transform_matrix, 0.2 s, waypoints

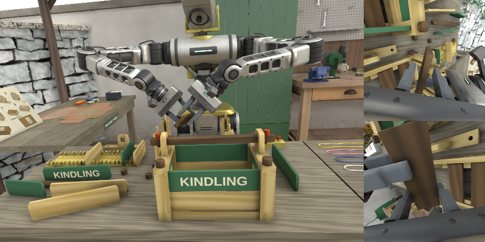R 351 -66 185, 0 70 -71, 0 -71 -70, 50. L 413 -67 208, 0 -71 -71, -30 -68 67, 35. Base. Camera 1173 2 433, -95 -10 -30, -9 99 -7
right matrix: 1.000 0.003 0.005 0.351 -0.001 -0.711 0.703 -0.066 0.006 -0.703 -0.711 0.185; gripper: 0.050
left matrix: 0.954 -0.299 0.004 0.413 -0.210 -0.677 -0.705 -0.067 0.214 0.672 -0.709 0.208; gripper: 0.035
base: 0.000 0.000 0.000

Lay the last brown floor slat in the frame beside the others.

right matrix: 1.000 0.004 0.005 0.351 -0.001 -0.712 0.702 -0.066 0.006 -0.702 -0.712 0.185; gripper: 0.040
left matrix: 0.955 -0.298 0.002 0.413 -0.211 -0.680 -0.702 -0.054 0.211 0.670 -0.712 0.220
